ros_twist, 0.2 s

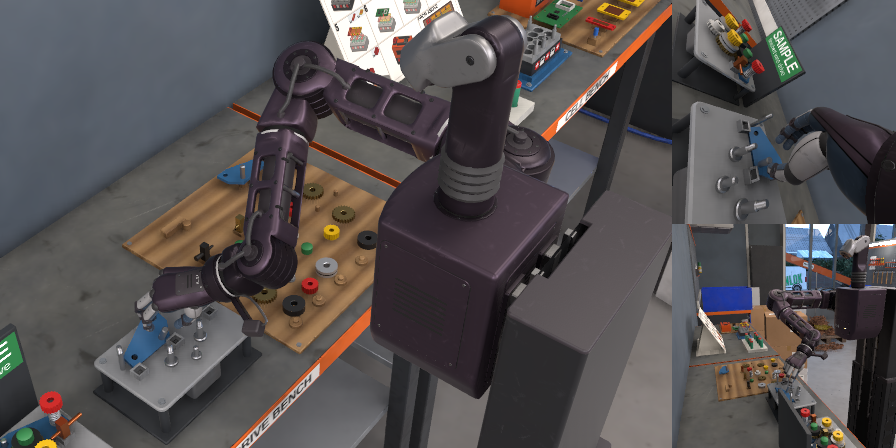R 418 126 1007, 40 -1 -92, 66 70 28, 26, tips 12 20 104, 20 59 106, 5 58 105, -8 33 55, -18 33 50. Base. Camera -275 717 1990, 42 -61 -67, -81 -59 3

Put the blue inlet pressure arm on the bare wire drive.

twist: {linear: {x: -0.017, y: -0.011, z: -0.002}, angular: {x: 0.00, y: -0.01, z: 0.03}}
gripper: {position: 0.026}
thumb: {thumb_x: 0.000, thumb_y: 0.000, thumb_z: 0.000}
index: {index_x: 0.000, index_y: 0.000, index_z: 0.000}
middle: {middle_x: 0.000, middle_y: 0.000, middle_z: 0.000}
ring: {ring_x: 0.000, ring_y: 0.000, ring_z: 0.000}
little: {little_x: 0.000, little_y: 0.000, little_z: 0.000}
cmd_vel: {linear: {x: 0.000, y: 0.000}, angular: {z: 0.00}}
